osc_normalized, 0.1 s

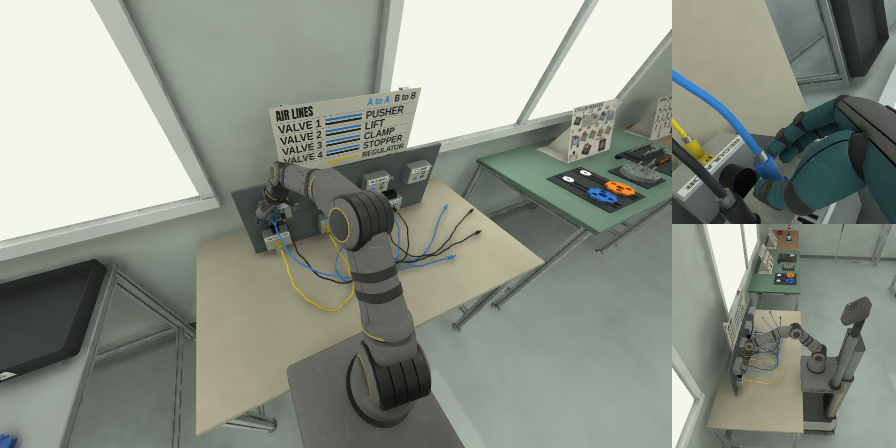R 593 111 221, 37 -23 -90, 0 97 -24, 23, tips 13 23 104, 20 56 105, 7 61 106. Base. Camera 14 127 759, 64 -28 -72, -40 -92 0

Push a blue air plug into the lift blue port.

[-0.001, -0.002, 0.003, 0.000, 0.000, 0.000, 0.47, 0.000, 0.000, 0.000, 0.000, 0.000, 0.000, 0.000, 0.000, 0.000, 0.000, 0.000, 0.000]
